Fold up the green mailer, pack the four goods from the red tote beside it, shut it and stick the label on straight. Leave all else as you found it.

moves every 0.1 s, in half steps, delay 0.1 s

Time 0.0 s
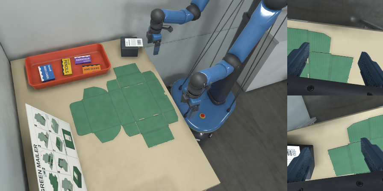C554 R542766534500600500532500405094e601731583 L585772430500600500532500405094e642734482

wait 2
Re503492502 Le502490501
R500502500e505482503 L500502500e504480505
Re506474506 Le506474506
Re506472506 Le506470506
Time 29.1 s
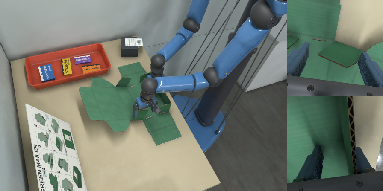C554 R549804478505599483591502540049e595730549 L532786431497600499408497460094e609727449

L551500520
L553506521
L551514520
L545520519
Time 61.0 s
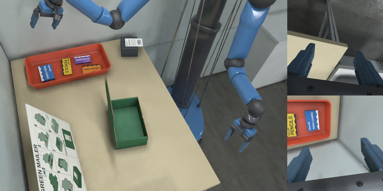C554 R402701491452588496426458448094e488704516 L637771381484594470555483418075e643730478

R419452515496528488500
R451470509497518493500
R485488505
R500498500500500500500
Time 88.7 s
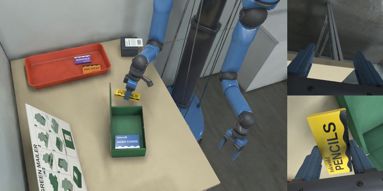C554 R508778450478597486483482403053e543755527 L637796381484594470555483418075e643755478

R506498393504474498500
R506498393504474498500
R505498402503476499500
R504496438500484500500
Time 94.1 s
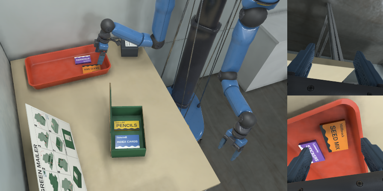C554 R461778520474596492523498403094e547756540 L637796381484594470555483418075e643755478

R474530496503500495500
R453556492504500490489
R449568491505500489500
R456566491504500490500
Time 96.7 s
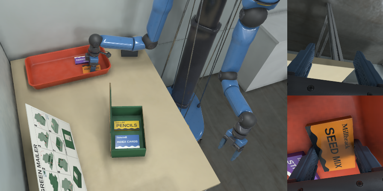C554 R450802518483598496523500403067e537755538 L637796381484594470555483418075e643755478

R503410499497500508500
R508404495495500511500
R529426480494500510500
R553454465496500507500
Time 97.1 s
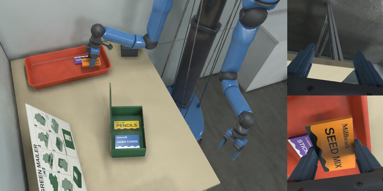C554 R451783517476597493523499403067e537755538 L637796381484594470555483418075e643755478

R574478450496502502500
R587492441496502500500
R591500439496500500500
R593502438496500500500
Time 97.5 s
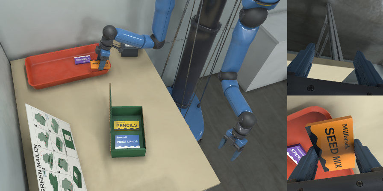C554 R467778505474596491522497402067e547756540 L637796381484594470555483418075e643755478

R593500438494502498500
R591500439
R587500437496500500500
R584500435496500500500
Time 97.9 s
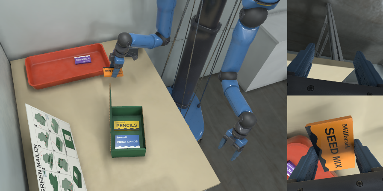C554 R487778491473596489521494402067e556755547 L637796381484594470555483418075e643755478

R575500429495502497500
R567502424
R555502417498502496500
R547500411496502495500
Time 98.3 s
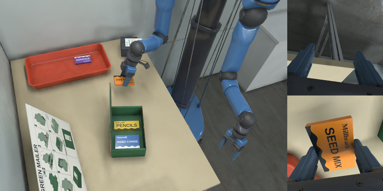C554 R503778476474596487519492402067e553755549 L637796381484594470555483418075e643755478

R535500404496504495500
R525500400498504496500
R515498394499502494500
R510498390499502494500
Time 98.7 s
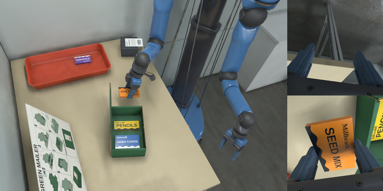C554 R510778455476596486516490402067e546755535 L637796381484594470555483418075e643755478

R507498388499504494500
R504498389498504496500
R504498389496504495500
R506498390497504493500
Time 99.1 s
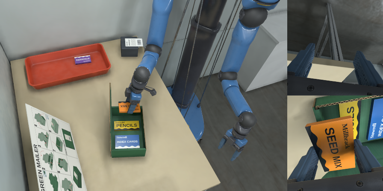C554 R511778430479597486513488402067e541751514 L637796381484594470555483418075e643755478

R506498390499504494500
R504498389498504496500
R504498389498504496500
R506498397499502494500
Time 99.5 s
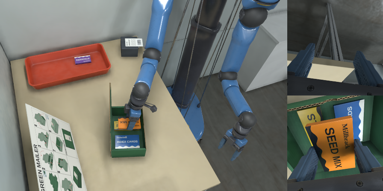C554 R511778406482597486509488401067e538742493 L637796381484594470555483418075e643755478

R505496437498502496500
R499496478
hold
hold
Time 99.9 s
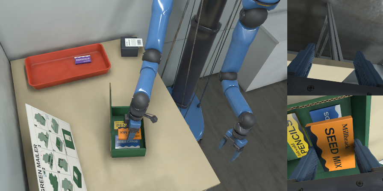C554 R512778395484598486508487401067e536733481 L637796381484594470555483418075e643755478

hold
hold
hold
R498500499
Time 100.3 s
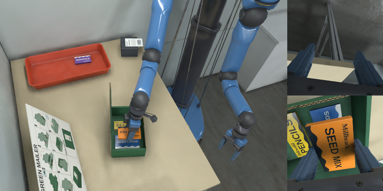C554 R512778395484598485508486401067e536733481 L637796381484594470555483418075e643755478

hold
hold
hold
R498538499509500501500
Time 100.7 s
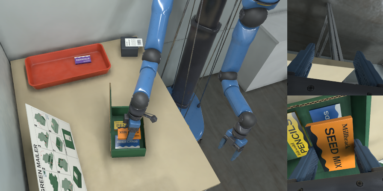C554 R512778395484598485508486401067e536733481 L637796381484594470555483418075e643755478

R495576497518500502500
R494582498519498503500
R496568500513498501500
R499552502507500500500
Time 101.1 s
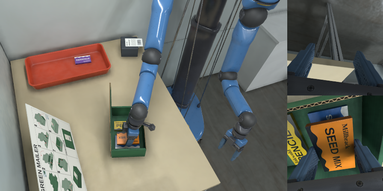C554 R511793394483598497508498400067e535728476 L637796381484594470555483418075e643755478

R499538502502500501513
R500518500500500500500
hold
hold
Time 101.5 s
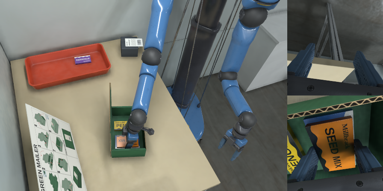C554 R510799395483599499508501400068e535723472 L637796381484594470555483418075e643755478

R500500500
hold
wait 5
R502498501
hold
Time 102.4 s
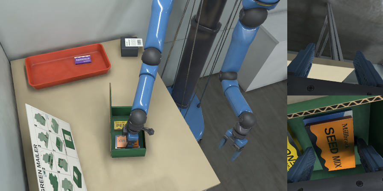C554 R510799394483599499508500400080e535723472 L637796381484594470555483418075e643755478

hold
hold
R502462501493500500500
R503424502487500499500
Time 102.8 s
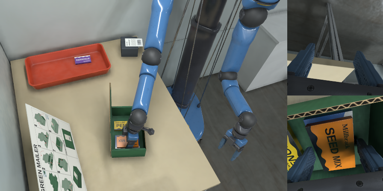C554 R511798394483598498508500400080e535724472 L637796381484594470555483418075e643755478

R506408506487500499500
R505404508487500499500
R497422527488498500500
R485454557493498503503
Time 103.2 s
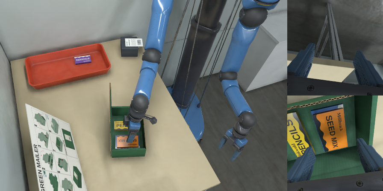C554 R512778396483598487509488401080e536732480 L637796381484594470555483418075e643755478

R478482583498496503500
R474496597500496504500
R471502605501496506500
R470504607504494505500
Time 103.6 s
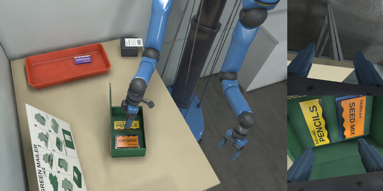C554 R507774414481597484512486402083e536743494 L637796381484594470555483418075e643755478

R471504605504494505500
R473504603503496507500
R470504604503496507500
R469504606502494504503
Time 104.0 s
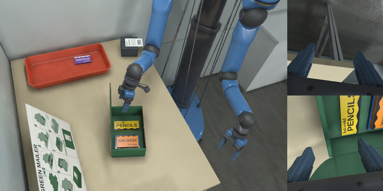C554 R501775437478596485516488402083e538751512 L637796381484594470555483418075e643755478

R468504603502494504500
R466504602504496505504
R462504601504498505500
R459504599502496504500
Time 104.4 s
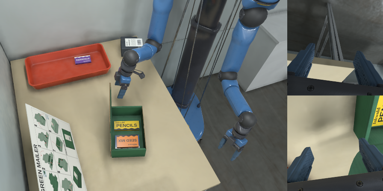C554 R494776459475596485521490403087e542755529 L637796381484594470555483418075e643755478

R455504594
R450504594503498502500
R446504593505498503503
R443504590504498500500
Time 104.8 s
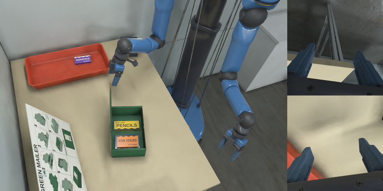C554 R484776480474596486523492403090e548756540 L637796381484594470555483418075e643755478

R440502587504498500500
R437502588
R437504588504500500500
R437504588504500500500
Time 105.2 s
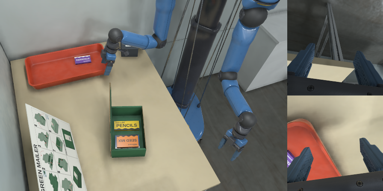C554 R472777500474596487525494403090e550756542 L637796381484594470555483418075e643755478

R437502588504498500500
R434502589504498500503
R434502589504500500500
R436502590504500500500
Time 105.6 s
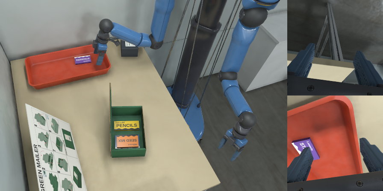C554 R458777519475596489526496404090e545756540 L637796381484594470555483418075e643755478

R437504588504498500500
R437504588504498500500
R453502567504500500500
R478500531
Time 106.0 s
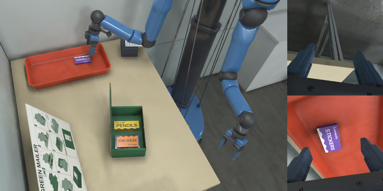C554 R445778538475596491527498404093e534755540 L637796381484594470555483418075e643755478

hold
hold
hold
hold
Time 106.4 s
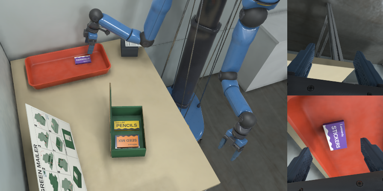C554 R444778540475596492527499404093e532754541 L637796381484594470555483418075e643755478

R477530492502500494490
R455560486504500490483
R451570483504500490500
R459566486505500492481
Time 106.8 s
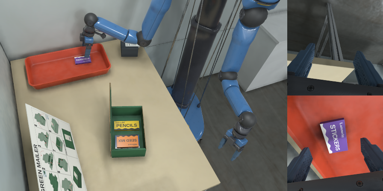C554 R438787538480598494527499404093e527753541 L637796381484594470555483418075e643755478

R475556491503500495500
R489546498501500498500
R497540501
R500536500
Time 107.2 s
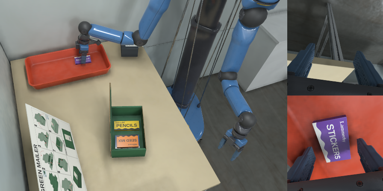C554 R433799536483598495527500404074e522752540 L637796381484594470555483418075e643755478

R500522500
R500508500
hold
R502498501500500500460
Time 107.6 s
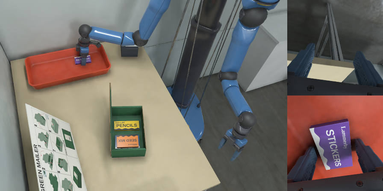C554 R433803536483598495527500404074e522752540 L637796381484594470555483418075e643755478

R500498500500500500460
R500500500500500500460
hold
R500500500500500500460
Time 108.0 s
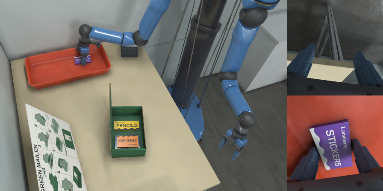C554 R433803536483598496527500404057e523752540 L637796381484594470555483418075e643755478

R500498500500500500490
R500498500500500500490
R500500500500500500490
R500500500500500500490
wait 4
R500468500
R500434500
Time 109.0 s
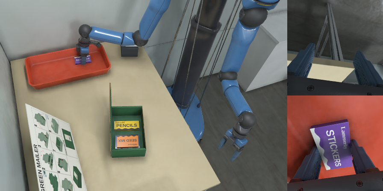C554 R433802536483599496527500404056e523752540 L637796381484594470555483418075e643755478

R500412500499500502500
R508406495498500503500
R526424481497502501500
R547452463496502500500
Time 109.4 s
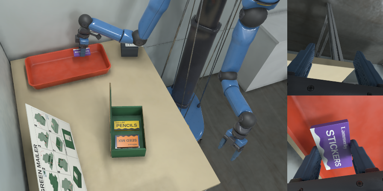C554 R434783535481598495527500404056e521752540 L637796381484594470555483418075e643755478

R567478446496504500500
R581492435496504500500
R585498433494504498500
R585500433493506500500
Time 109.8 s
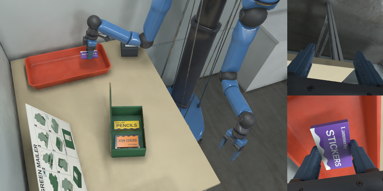C554 R449778523481598492524497403056e530754538 L637796381484594470555483418075e643755478

R586502431493506500500
R586502431494504498500
R585500433494504498500
R585500433494504498500
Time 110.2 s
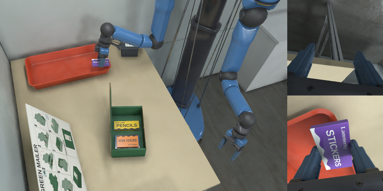C554 R467778508480597489520493402056e545756539 L637796381484594470555483418075e643755478

R584500430492504497500
R584500430491504499500
R578500429494504498500
R573500426496504500500
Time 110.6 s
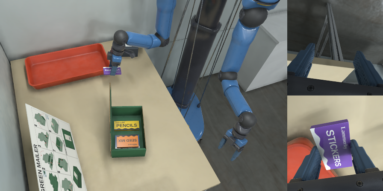C554 R486778493479597485516489402056e554755545 L637796381484594470555483418075e643755478

R565500420496504500500
R558500416495504497500
R548500410
R541500405498502496500
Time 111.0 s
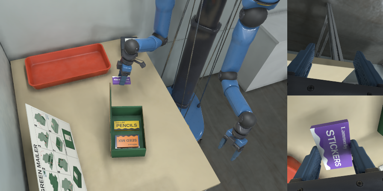C554 R499778475479596483513486402056e552755546 L637796381484594470555483418075e643755478

R533500400
R526500396499502497500
R520498394500504496500
R518498393
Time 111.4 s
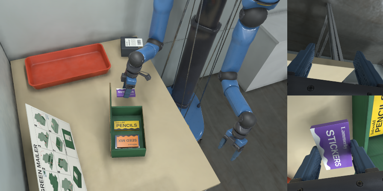C554 R505778453481597484511486402056e544755533 L637796381484594470555483418075e643755478

R516498392499502497500
R516498392499502497500
R516498392499502497500
R516498399499502497500
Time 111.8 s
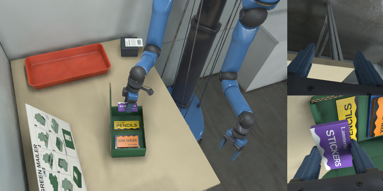C554 R509778430483597485509486401056e539751513 L637796381484594470555483418075e643755478

R509498437
R502498478
hold
hold
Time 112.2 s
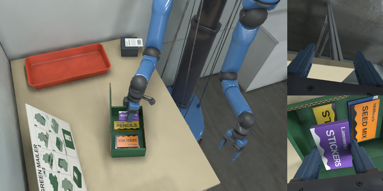C554 R510778419483597485508486401056e538746501 L637796381484594470555483418075e643755478

hold
hold
R499500497
hold
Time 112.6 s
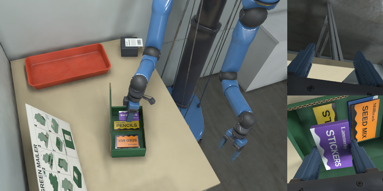C554 R510778419483597485508486401056e538747502 L637796381484594470555483418075e643755478

R500500500
hold
hold
hold
R496540500512500500500
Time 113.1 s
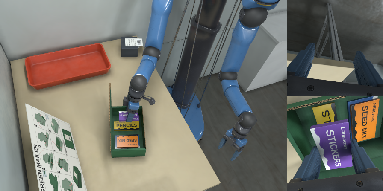C554 R510778419483597485508486401056e538746501 L637796381484594470555483418075e643755478

R493578500521500501500
R493582500518500502500
R496568500513500501500
R497552501
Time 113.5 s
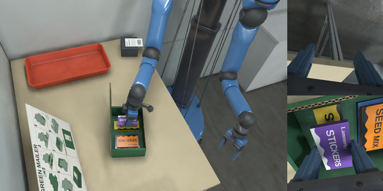C554 R509791419483598496508497400056e537745498 L637796381484594470555483418075e643755478

R500538500502500501513
R501522503
hold
hold
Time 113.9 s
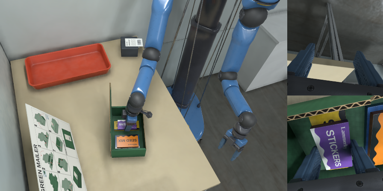C554 R509800419482598499508501400056e537744497 L637796381484594470555483418075e643755478

R500500500
hold
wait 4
R499498502
hold
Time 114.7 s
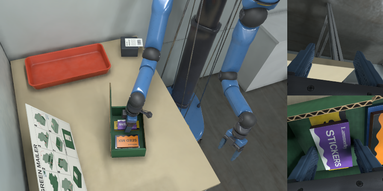C554 R509800419482598499508500400069e537744497 L637796381484594470555483418075e643755478

hold
hold
R508472495500500500503
R517448487500500500513
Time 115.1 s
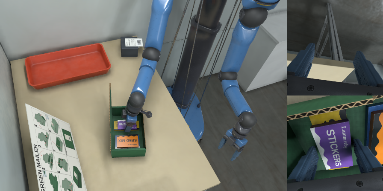C554 R509799419483598499508501400069e537744497 L637796381484594470555483418075e643755478

R535458470499500502500
R553482458500500504521
R559492455500498504500
R556494464
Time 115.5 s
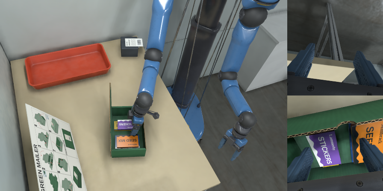C554 R517792412480598499508500400090e540742492 L637796381484594470555483418075e643755478

R544496483499500502500
R533498500499498502500
R533500511500496500500
R540500518500496500500
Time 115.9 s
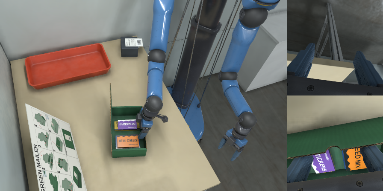C554 R527791409479598498510500400090e544740489 L637796381484594470555483418075e643755478

R545500522500494500500
R552500523500492500500
R553500524500492500500
R551500525501492498500
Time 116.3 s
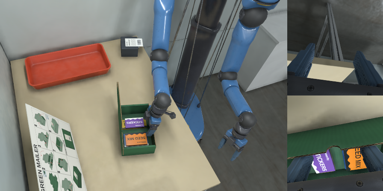C554 R537791413479598497514500401090e548743494 L637796381484594470555483418075e643755478

R543500522501494498500
R534500517500496500500
R520500510
hold
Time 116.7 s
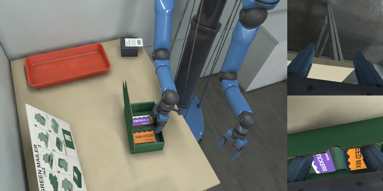C554 R546791417479598496518500402090e551745498 L637796381484594470555483418075e643755478

hold
hold
R494460498488496500500 L477488488500514504500
R489424495476492501497 L454474476501530510500
R492436497476484501500 L444468472500536512500
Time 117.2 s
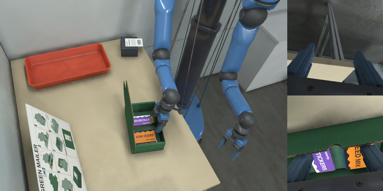C554 R546788417480598492520497402090e551746500 L635795380482594471552484416075e643755476

R499466497481474504494 L443470474499536513500
R505482496484468506500 L444472472500534514500
R507488497485466505491 L447472471501534513500
R508492498487466506500 L448470474500536512500
